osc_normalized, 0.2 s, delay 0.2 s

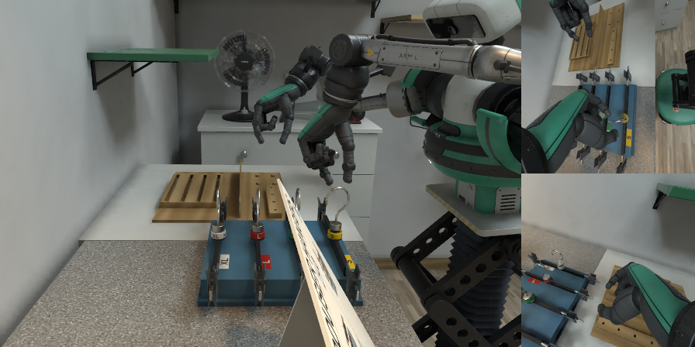R 484 -34 202, 1 47 -88, 100 -1 0, 20, tips 15 23 124, 15 71 125, 6 43 74, -10 40 66, -21 39 59. L 381 191 184, -22 28 -94, -57 74 35, 16, tips 15 -25 124, 15 -68 125, 7 -44 74, -10 -40 66, -21 -39 60. Base. Camera 553 926 421, -4 -95 -30, -100 4 2

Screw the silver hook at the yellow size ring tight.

[0.000, 0.000, 0.000, 0.000, 0.000, 0.000, 0.59, 0.000, 0.000, 0.000, 0.000, 0.000, 0.000, 0.000, 0.000, 0.000, 0.000, 0.000, 0.000, 0.000, 0.000, 0.000, 0.001, 0.005, -0.002, 0.006, -0.011, 0.715, 0.66, 0.000, 0.000, 0.000, 0.000, 0.000, 0.000, 0.000, 0.000, 0.000, 0.000, 0.000, 0.000, 0.000, 0.000, 0.000, 0.000, 0.000, 0.000]
